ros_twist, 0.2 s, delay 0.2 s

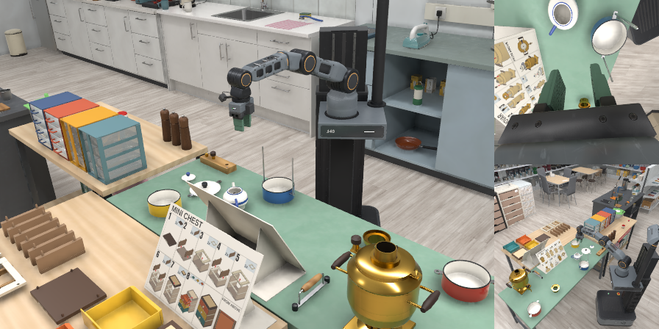R 547 -379 1077, 0 0 -100, -92 39 0, 39. Base. Camera 2309 -35 1816, -88 -17 -45, -16 99 -6

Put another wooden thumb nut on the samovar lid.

twist: {linear: {x: -0.174, y: -0.100, z: -0.077}, angular: {x: 0.00, y: 0.00, z: 0.53}}
gripper: {position: 0.039}
cmd_vel: {linear: {x: 0.000, y: 0.000}, angular: {z: 0.00}}
